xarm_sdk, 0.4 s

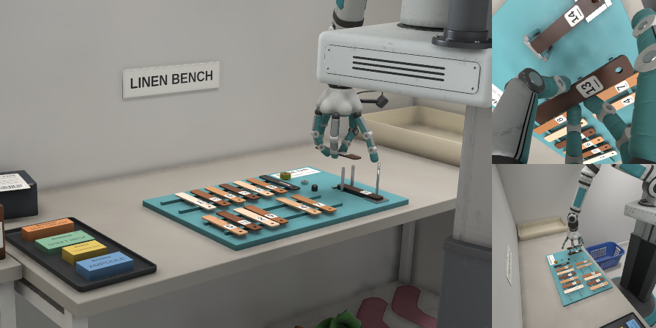R 437 -318 125, 0 1 -100, 22 98 1, 23, tips 0 -19 146, 90 -29 145, 11 16 146, -11 16 146, -90 -29 145. Camera -512 1264 596, 59 -77 -27, -79 -61 3
arm.set_servo_cartesian([437.0, -318.2, 125.3, 179.7, 0.1, 167.4])
arm.set_gripper_position(123)
arm.move_thumb(0.0, -19.3, 146.0)
arm.move_index(89.8, -29.2, 145.1)
arm.move_middle(11.2, 15.9, 145.9)
arm.move_ring(-11.5, 15.8, 146.2)
arm.move_little(-89.7, -29.2, 145.2)

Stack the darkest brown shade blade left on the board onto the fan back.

arm.set_servo_cartesian([402.2, -370.5, 115.5, 180.0, -0.1, 167.3])
arm.set_gripper_position(42)
arm.move_thumb(0.0, -9.3, 141.0)
arm.move_index(89.7, -29.3, 145.1)
arm.move_middle(8.8, 8.0, 142.4)
arm.move_ring(-9.1, 7.9, 142.8)
arm.move_little(-89.5, -29.2, 145.3)
